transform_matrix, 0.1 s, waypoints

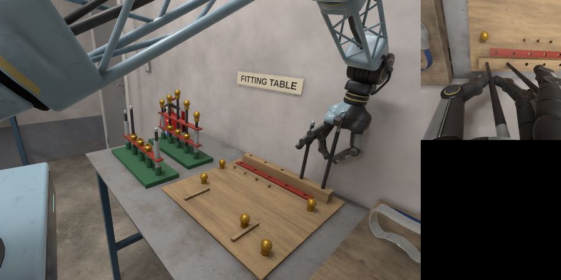R 915 80 174, -1 13 -99, -13 98 13, 5, tips 0 -15 175, 30 98 175, 0 13 177, -30 97 176. Camera 219 -256 466, 52 78 -36, 84 -54 4
matrix: -0.991 -0.134 -0.012 0.915 -0.134 0.982 0.129 0.080 -0.006 0.130 -0.992 0.174; gripper: 0.005; thumb: 0.000 -0.015 0.175; index: 0.030 0.098 0.175; middle: 0.000 0.013 0.177; ring: -0.030 0.097 0.176

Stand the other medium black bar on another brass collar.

matrix: -0.990 -0.138 -0.019 0.916 -0.139 0.983 0.123 0.080 0.002 0.125 -0.992 0.208; gripper: 0.000; thumb: 0.000 0.009 0.162; middle: 0.000 -0.025 0.154
